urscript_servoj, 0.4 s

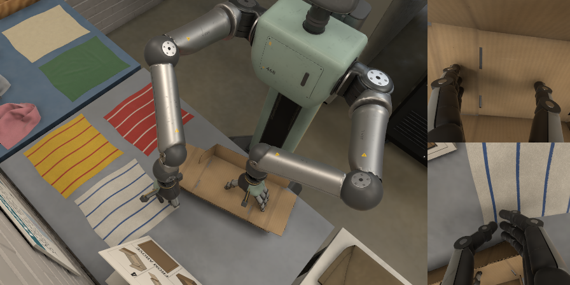R joints 102 11 -127 76 -58 20 -101, 606 -99 42, 0 1 -100, -22 -97 -1, 3, tips 0 -11 145, 23 10 146, 0 9 146, -23 10 146. L joints 96 25 -116 119 -67 -7 -75, 408 102 17, 1 1 -100, 24 -97 -1, 126, tips 0 76 145, 23 -75 147, 0 -74 146, -23 -74 147. Torso joints 707. Base. Camera 917 223 1202, -44 -25 -86, -61 78 8
servoj([1.7829, 0.1964, -2.2155, 1.3275, -1.0165, 0.3424, -1.7562]) # right
rq_move(249) # right
set_thumb([0.000, -0.011, 0.145]) # right
set_index([0.023, 0.010, 0.146]) # right
set_middle([0.000, 0.009, 0.146]) # right
set_ring([-0.023, 0.010, 0.146]) # right
servoj([1.6811, 0.4336, -2.0315, 2.0687, -1.1663, -0.1154, -1.3114]) # left
rq_move(0) # left
set_thumb([0.000, 0.076, 0.145]) # left
set_index([0.023, -0.075, 0.147]) # left
set_middle([0.000, -0.074, 0.146]) # left
set_ring([-0.023, -0.074, 0.147]) # left
set_torso([0.707])
set_base([0.000, 0.000, 0.0000])

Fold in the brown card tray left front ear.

servoj([1.7917, 0.2571, -2.1801, 1.4207, -1.0416, 0.2915, -1.6278]) # right
set_thumb([0.000, -0.012, 0.145]) # right
set_middle([0.000, 0.010, 0.146]) # right
servoj([1.6603, 0.4357, -2.0462, 2.0584, -1.1483, -0.1395, -1.3260]) # left
rq_move(19) # left
set_thumb([0.000, 0.074, 0.147]) # left
set_index([0.023, -0.072, 0.148]) # left
set_middle([0.000, -0.071, 0.148]) # left
set_ring([-0.023, -0.072, 0.148]) # left
set_torso([0.705])
set_base([0.000, 0.000, 0.0003])
